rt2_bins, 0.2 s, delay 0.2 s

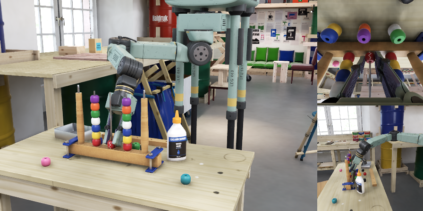R 867 -62 69, 53 2 -85, -4 100 0, 26. Camera 1731 499 414, -88 -41 -23, -42 91 0

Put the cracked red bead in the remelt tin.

0 129 128 155 128 128 128 255
